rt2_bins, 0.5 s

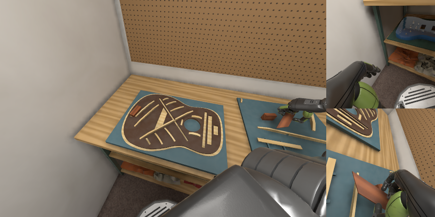R 137 -769 966, 5 -17 -98, 96 28 0, 18, tips 17 24 107, 17 69 108, 6 44 68, -10 41 60, -21 41 54. L 145 220 773, -8 -38 -92, -98 -13 14, 96, tips 15 12 123, 21 -106 124, 4 -106 125, -13 -107 122, -28 -104 102. Base. Head -29 46. Camera 90 -40 1433, 61 -33 -72, -48 -88 0

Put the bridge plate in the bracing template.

0 163 179 130 132 130 142 218 128 128 128 128 128 128 128 128 128 128 128 128 128 128 128 128 128 128 128 128 128 0 128 128 128 128 128 128 128 128 128 128 128 128 128 128 128 128 128 128 128 128
